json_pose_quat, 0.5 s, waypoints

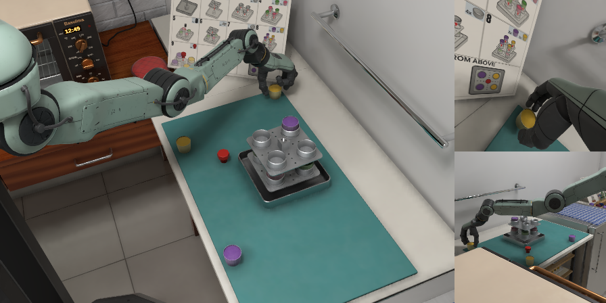R 647 580 848, 0 0 -100, 93 36 0, 51, tips 20 21 149, 31 91 150, 8 91 150, -13 48 80. Camera 385 -657 1866, 5 69 -72, 99 -13 -6
{"arm": {"position": [0.647, 0.580, 0.848], "rotation": [0.001, -0.566, -0.824, -0.001], "gripper": 0.051, "thumb": [0.020, 0.021, 0.149], "index": [0.031, 0.091, 0.150], "middle": [0.008, 0.091, 0.150], "ring": [-0.013, 0.048, 0.080]}}

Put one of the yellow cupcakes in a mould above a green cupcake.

{"arm": {"position": [0.647, 0.580, 0.845], "rotation": [0.000, -0.567, -0.824, 0.000], "gripper": 0.041, "thumb": [0.020, 0.028, 0.149], "index": [0.031, 0.085, 0.150], "middle": [0.008, 0.085, 0.150], "ring": [-0.013, 0.048, 0.079]}}
